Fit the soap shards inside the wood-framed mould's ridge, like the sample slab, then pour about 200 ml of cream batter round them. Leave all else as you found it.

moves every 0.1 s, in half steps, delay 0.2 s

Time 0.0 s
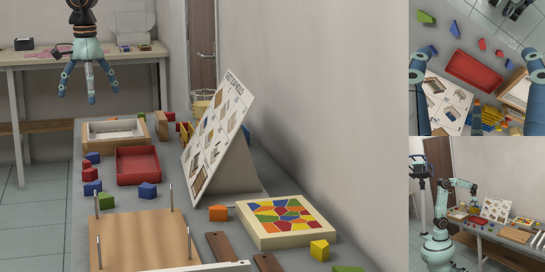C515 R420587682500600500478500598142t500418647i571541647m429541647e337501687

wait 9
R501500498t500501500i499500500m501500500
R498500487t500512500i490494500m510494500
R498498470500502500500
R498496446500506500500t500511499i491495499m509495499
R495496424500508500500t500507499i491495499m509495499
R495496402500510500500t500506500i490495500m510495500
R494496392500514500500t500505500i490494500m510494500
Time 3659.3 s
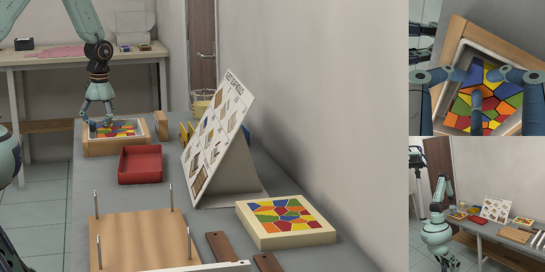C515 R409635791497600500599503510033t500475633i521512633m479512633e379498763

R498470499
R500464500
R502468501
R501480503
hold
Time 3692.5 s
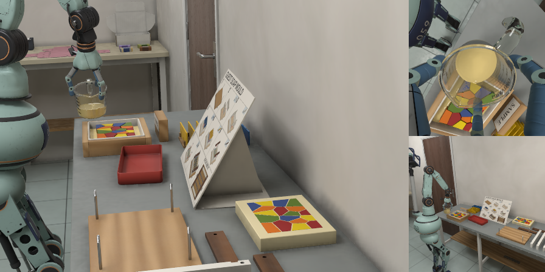C515 R399609808497597525597497523103t500441647i552530647m450531647e353477801

hold
Rt499524498i464482493m537480493
hold
hold
hold
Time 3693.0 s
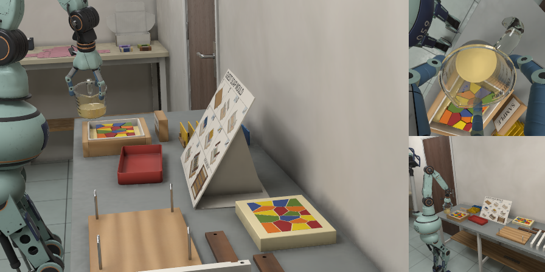C515 R399609808497597525597497523103t500441647i552530647m450531647e353477801

hold
hold
hold
hold
Rt499524498i463482493m536480493
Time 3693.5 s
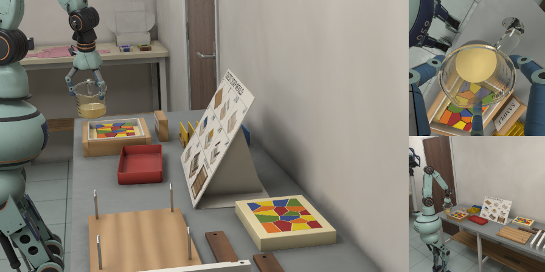C515 R399609808497597525597497523103t500441647i552530647m449531647e353477801

hold
hold
hold
hold
hold
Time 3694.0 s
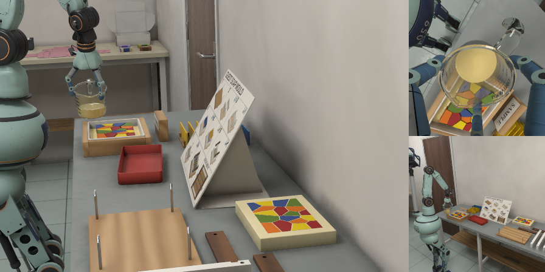C515 R399609808497597525597497523103t500441647i551530647m449530647e353477801

hold
hold
hold
hold
hold
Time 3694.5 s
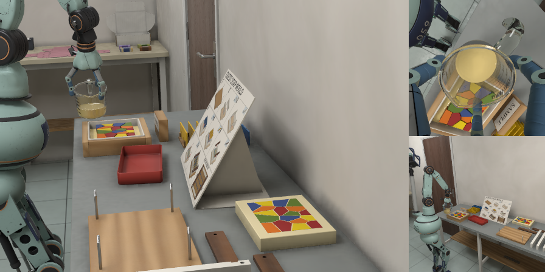C515 R399609808497597525597497523103t500441647i551530647m449530647e353477801

hold
hold
hold
hold
hold
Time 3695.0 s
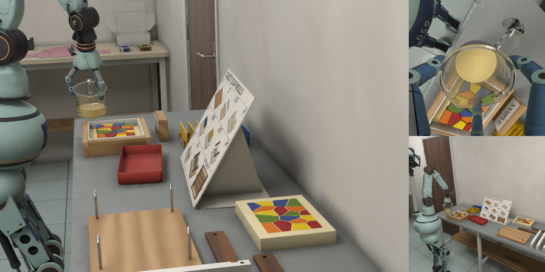C515 R399609808497597525597497523103t500441647i551530647m449530647e353477801

hold
hold
hold
hold
hold
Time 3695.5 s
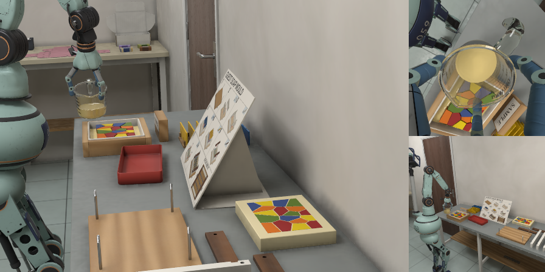C515 R399609808497597525597497523103t500441647i551530647m449530647e353477801

hold
hold
hold
hold
hold
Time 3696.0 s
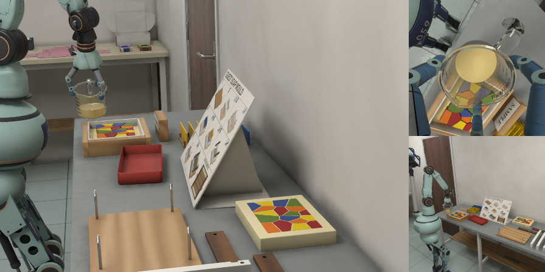C515 R399609808497597525597497523103t500441647i551530647m449530647e353477801

hold
hold
hold
hold
hold
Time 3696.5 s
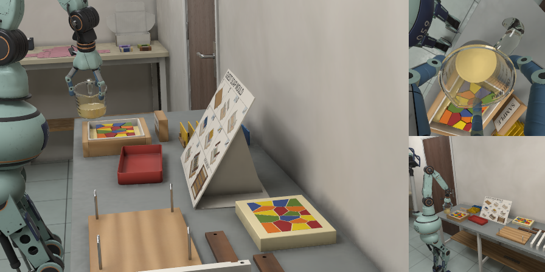C515 R399609808497597525597497523103t500441647i551530647m449530647e353477801

hold
hold
hold
hold
hold
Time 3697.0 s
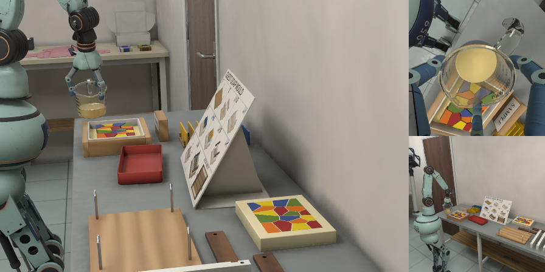C515 R399609808497597525597497523103t500441647i551530647m449530647e353477801

hold
hold
hold
hold
hold
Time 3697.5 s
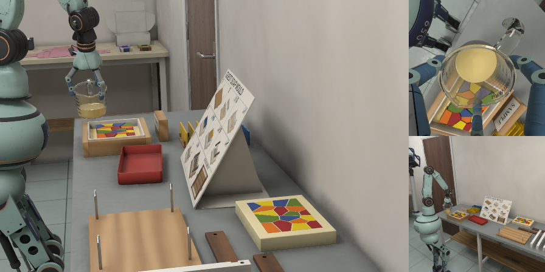C515 R399609808497597525597497523103t500441647i551530647m449530647e353477801

hold
hold
hold
hold
hold
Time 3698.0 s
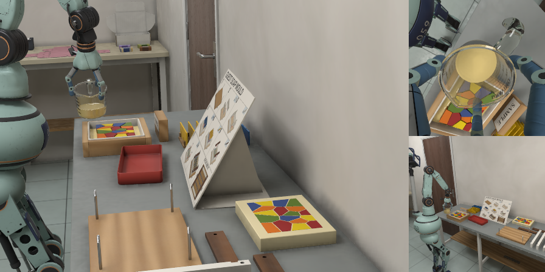C515 R399609808497597525597497523103t500441647i551530647m449530647e353477801

hold
R502496505506502502500
R504494508512504502500
R504494499518504502500
R503494491522502504500
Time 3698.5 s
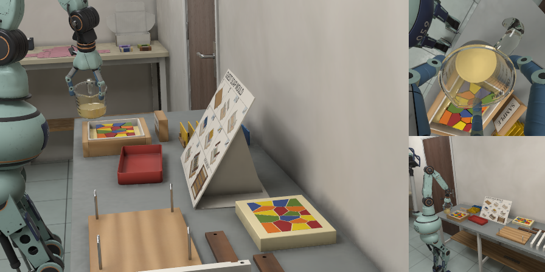C515 R399609809496596528597498522103t500441647i551531647m449530647e354478801

R503496486526500505500
R502498484528500504500
R503498480530500505500
R502500477530500505500
R502502475528500504500
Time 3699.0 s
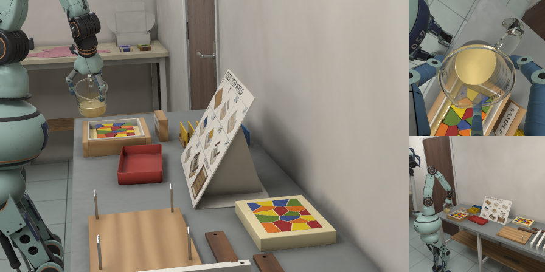C515 R400608807494588546598496521103t500441647i551531647m449530647e362480796

R502504477528500504500
R504506476530500505500m537482493
R503506474530500505500
R504508472530500505500
R503510474528500504500
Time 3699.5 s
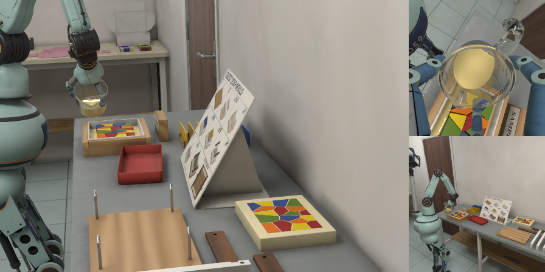C515 R401609801490572568598495520103t500441647i551531647m449530646e376487782

R503510474528500504500
R503510474526500505500
R502508475520500503500
R502504482512500502500
R500500487
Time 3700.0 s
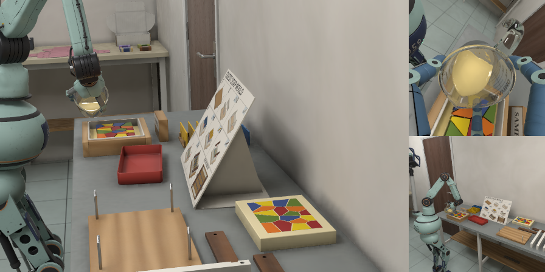C515 R402612793487550586598494518103t500441647i551531647m448530646e388502764

R500500487504500501500
R502498490
R502498490
R501498492
R500498494
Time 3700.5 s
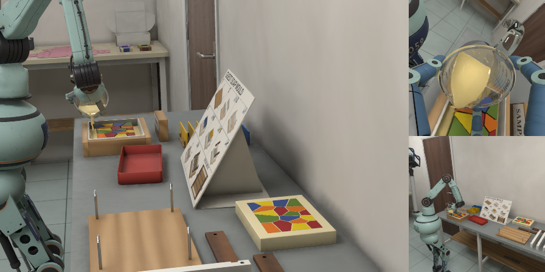C515 R403612790487547587598494518103t500441647i551531647m448530646e388504761

R500498494
hold
R499494502496500499500t499524498i465480493m538483494
R500490506491500497500
R498486510482500496500
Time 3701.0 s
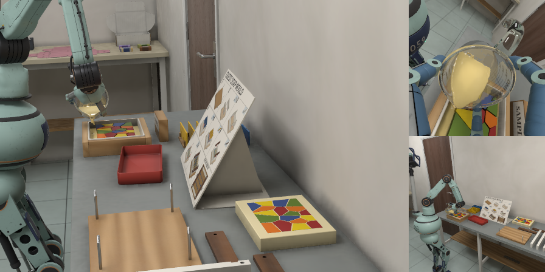C515 R403612788487547587598494518103t500441647i551531647m448530646e388503761

R498484512474500497500
R497484514467500497500
R496482516465500496500
R496484516464500493500
R499486515462500493500
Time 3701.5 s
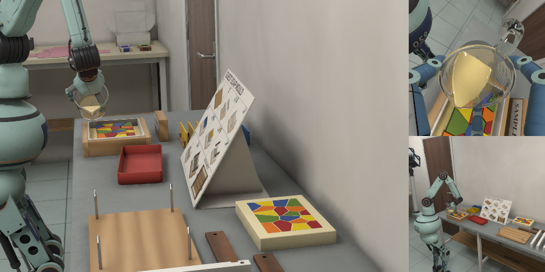C515 R402610791489565576598495519103t500441647i551531647m449531646e381493772

R500488513463500495500
R498492510463500495500
R499494508465500496500
R499496508468500495500
R500498506474498495500
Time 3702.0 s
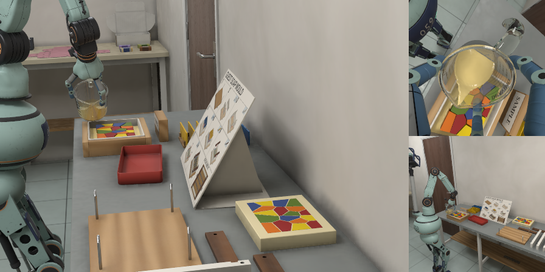C515 R402608794494588547598496520103t500441647i551531647m449531646e366482790

R501498504478498496500
R500496500488500498500
Rt499524498m538482493
hold
hold
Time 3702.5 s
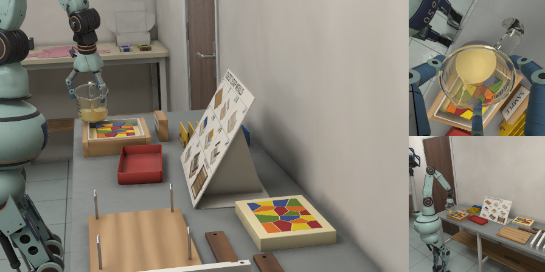C515 R402609795497597525598497522103t500441647i551531647m449531647e357478798

hold
hold
hold
hold
hold
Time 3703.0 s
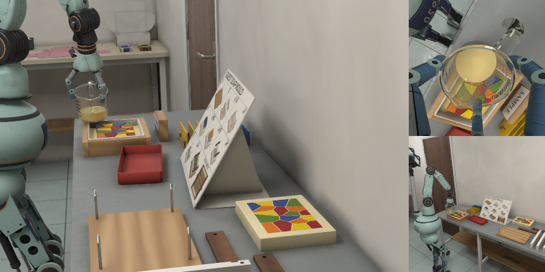C515 R402609795497597526598497522103t500441647i551531647m449531646e357478798

hold
hold
hold
hold
hold
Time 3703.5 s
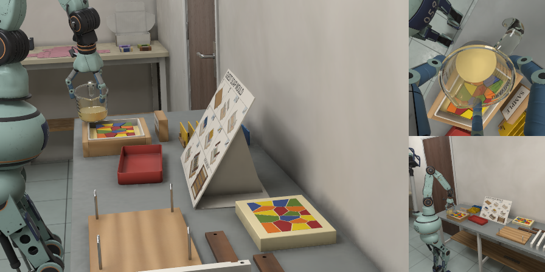C515 R402609795497597526598497522103t500441647i551531647m449531646e357478798

R501488503
R505480504499500502500
R516472510497502501500
R531470520
R548474532498502499500
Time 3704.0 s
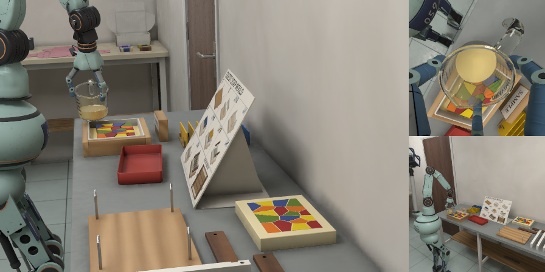C515 R403606796496597525598498521103t500441647i551531647m449531646e354478799

R564482542498502499500
R573490550497504501500
R579496552496504501500
R581498553496504499500
R582498555496504499500
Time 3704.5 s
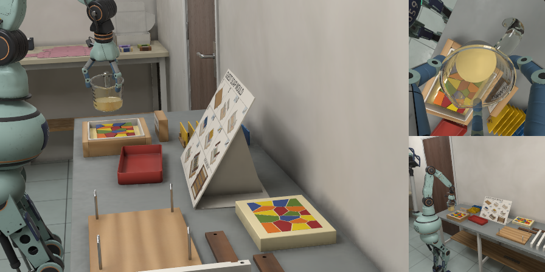C515 R418602806496598521598500519103t500441647i551531647m449531646e362480801

R580498554496506499500
R580498554494506498500t499523498i464481493m538481493
R581498553494506498500
R583498553494506498500
R582498555494504498500
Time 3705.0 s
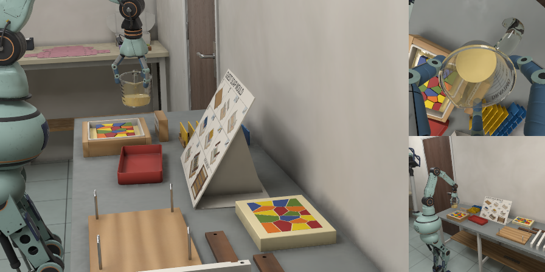C515 R441602821497599515599501514103t500441647i551531647m449531647e378487807

R578498554494504498500
R578496554494506498500
R580496554496506501500
R582500555496506501500
R582504555494506498500
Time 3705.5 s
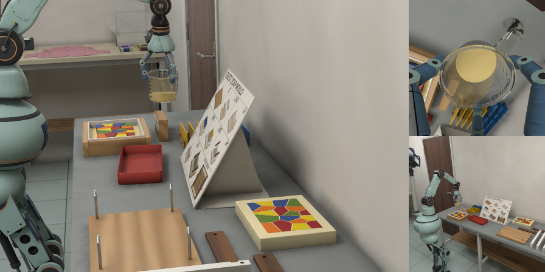C515 R463602836498600509600501509103t500441647i551531647m449531647e394498815

R577510551495504496500
R575516550495504496500
R567524543496504499500
R559534538496502499500
R546544531497502497500
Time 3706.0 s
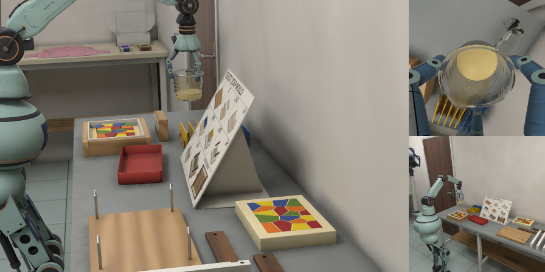C515 R485606850498600503600502504103t500441647i551531647m449531647e409518824

R535552526499502497500
R524552515499502497500
R512546507499502497500
R505532504
R502518501
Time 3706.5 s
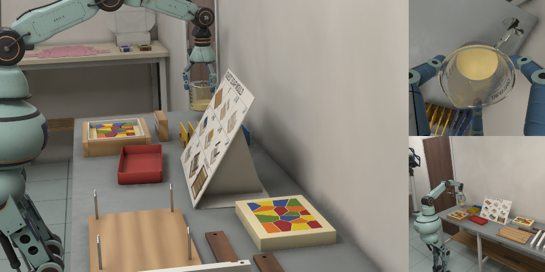C515 R495620857499600500600501502103t500441647i551531647m449531647e417536829

R500512500
R500508500
R500504500t499523498i464482493m537480493
R498506499
hold
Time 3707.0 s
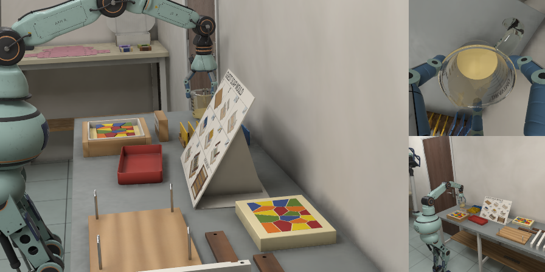C515 R496625858500600500600500501103t500441647i551530647m449531647e418538830

R501506498
hold
hold
hold
hold
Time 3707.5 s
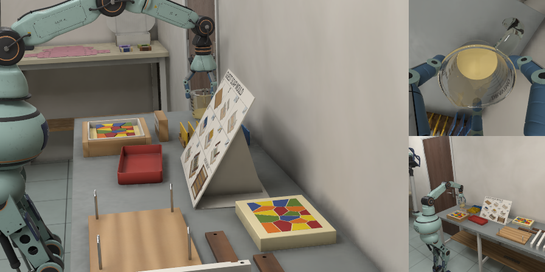C515 R495625858500600500600500502103t500440647i551530647m449530646e417538830

hold
hold
R501510498t499518499i472487497m529485497
Rt500506500i490495500m510495500
Rt500499500i501501500m499501500
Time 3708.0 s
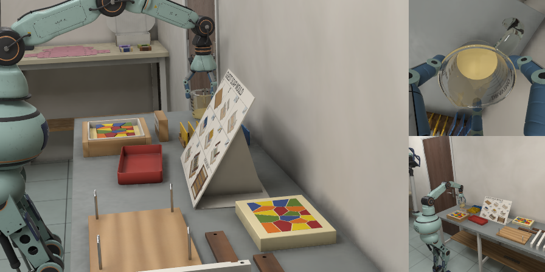C515 R495625858500600500600500502103t500440647i551530647m449530646e417538830

Rt500497500i503502500m497502500
Rt500496500i504503500m496503500
Rt500491500i508505500m492504500
Ri506503500m494503500
Rt500496500
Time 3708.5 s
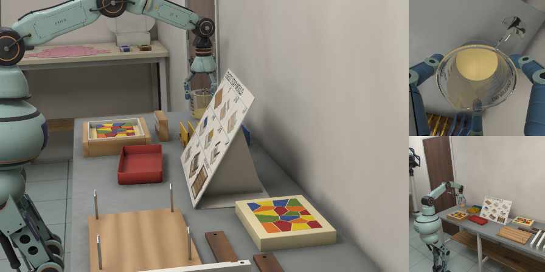C515 R496626857500600500600500502111t500436646i555532647m446532646e418538830

hold
Rt500501500
R500498500t500501500
R500492500
R500484500
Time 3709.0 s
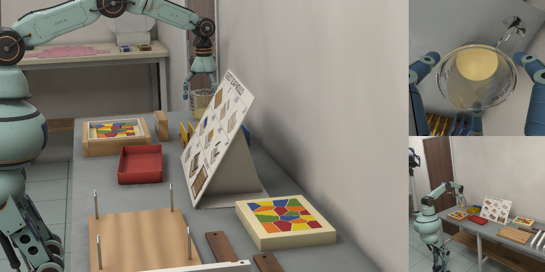C515 R495626857500600500600500502122t500430646i560535647m441535647e418538830

R500472500
R500458500t500494500i505503500m494503500
R498446499t500488501i511506500m488506500
R492436497m489506500
R484430496t500494500
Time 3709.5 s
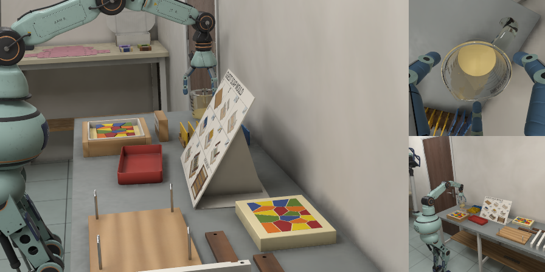C515 R495620857500600500600500502124t500430646i561535647m440535647e417536829

R477432494t500498499
R472440490
R468452488t500499500
R472466490
R479480494
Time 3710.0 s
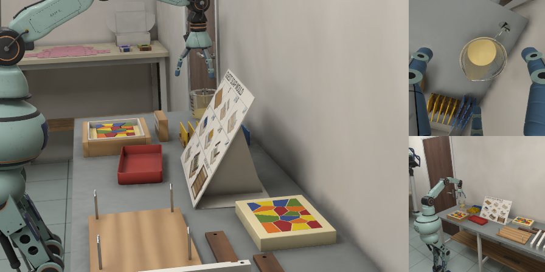C515 R489601855500600501600500502142t500419646i571541646m429541646e409519827

R491490497
R498496499
hold
hold
hold
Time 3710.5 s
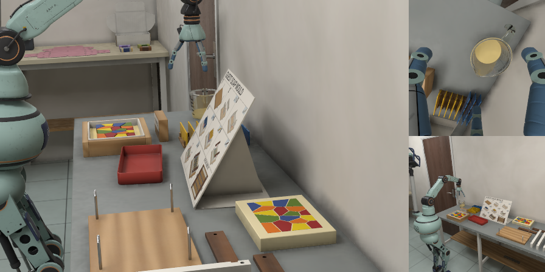C515 R486597854500600500600500502142t500418647i571541646m429541647e407515826

hold
hold
hold
hold
hold
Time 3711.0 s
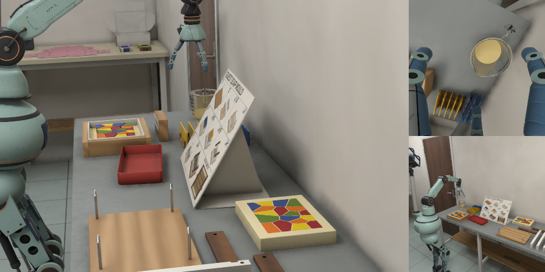C515 R486597854500600500600500502142t500418647i571541646m429541647e407516826

hold
hold
hold
hold
hold
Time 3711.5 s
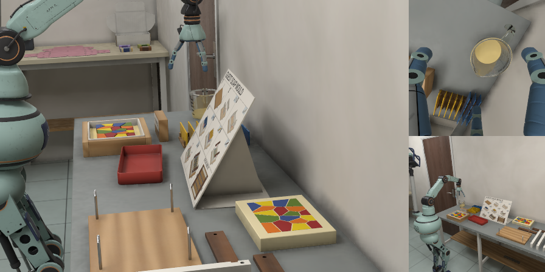C515 R486597854500600500600500502142t500418647i571541646m429541647e407516826

hold
hold
hold
hold
hold
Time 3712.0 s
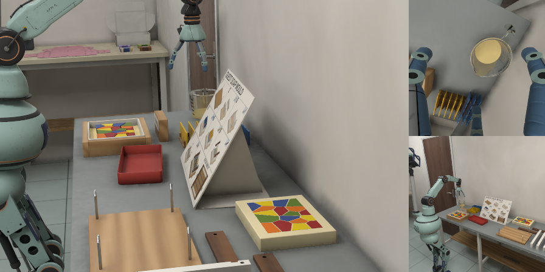C515 R486597854500600500600500502142t500418647i571541646m429541647e407516826

done
